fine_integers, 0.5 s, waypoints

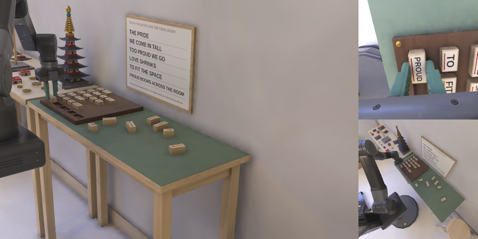R 422 407 779, 1 0 -100, 100 1 1, 23. Base. Camera -294 -1294 1324, 60 72 -34, 77 -63 3
42201,40711,77923,22137,22254,84,2296,0,0,0

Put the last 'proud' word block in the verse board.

42153,40709,77418,22142,22252,80,3796,-11,-16,-4
